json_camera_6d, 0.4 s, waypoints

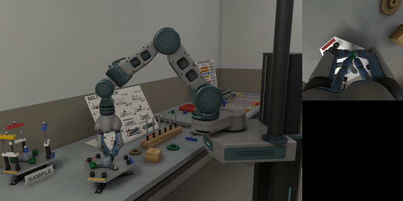R -164 207 955, 4 97 22, 85 8 -53, 19, tips 0 -19 157, 19 0 157, 0 19 157, -19 0 157. Base. Camera 492, -4 -98 -22
{"arm": {"position": [-0.164, 0.207, 0.955], "rotation": [0.533, -0.206, 0.820, 0.845, 0.084, -0.528], "gripper": 0.019, "thumb": [0.000, -0.019, 0.157], "index": [0.019, 0.000, 0.157], "middle": [0.000, 0.019, 0.157], "ring": [-0.019, 0.000, 0.157]}, "base": [0.000, 0.000, 0.000]}

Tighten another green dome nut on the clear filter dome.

{"arm": {"position": [-0.164, 0.215, 0.957], "rotation": [0.492, -0.210, 0.845, 0.870, 0.074, -0.488], "gripper": 0.004, "thumb": [0.000, -0.013, 0.156], "index": [0.011, 0.000, 0.154], "middle": [0.000, 0.011, 0.154], "ring": [-0.012, 0.000, 0.154]}, "base": [0.000, 0.000, 0.000]}
